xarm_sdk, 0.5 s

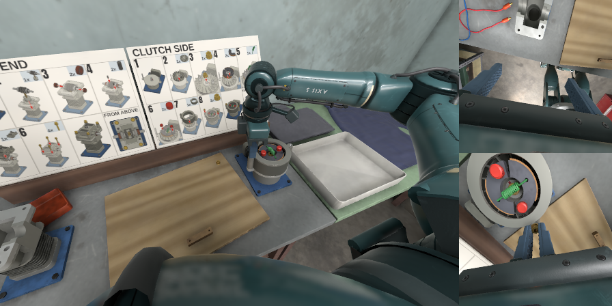R 427 -231 948, 0 0 -100, -94 33 0, 11. L 299 330 1128, 0 0 -100, 0 -100 0, 110. Base. Camera 105 -31 1309, 66 -27 -70, -37 -93 0
right.set_servo_cartesian([427.4, -230.6, 947.6, -179.9, -0.1, -109.3])
right.set_gripper_position(89)
left.set_servo_cartesian([298.7, 330.1, 1127.5, 180.0, -0.1, 0.1])
left.set_gripper_position(850)
base.move(0.0, 0.0, 0.0)

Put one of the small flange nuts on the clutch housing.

right.set_servo_cartesian([427.8, -229.7, 947.5, -179.8, -0.2, -177.1])
right.set_gripper_position(1)
left.set_servo_cartesian([299.1, 330.1, 1127.4, 180.0, -0.1, 0.1])
